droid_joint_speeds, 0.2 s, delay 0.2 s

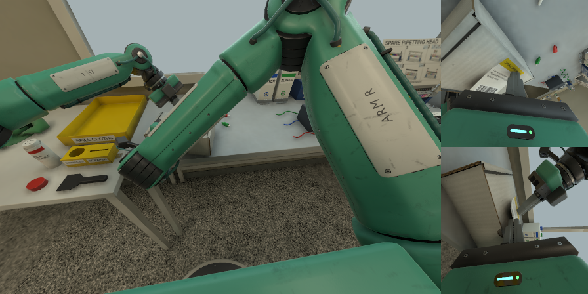R joints 124 -9 -116 113 -127 102 45, 545 76 99, 95 -21 -23, 23 -6 97, 1. L joints 102 31 -91 83 -53 75 81, 634 50 100, -13 -56 -82, 56 -73 40, 0. Torso joints 478. Base. Head -8 44. Camera 136 -10 393, 71 -10 -70, -14 -99 0

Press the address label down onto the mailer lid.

[0.03, -0.02, 0.07, 0.04, 0.06, 0.06, 0.01, 0.89, 0.00, 0.00, 0.00, 0.00, 0.00, 0.00, 0.00, 1.00, 0.000, 0.000, 0.000, 0.00, 0.00, 0.00]
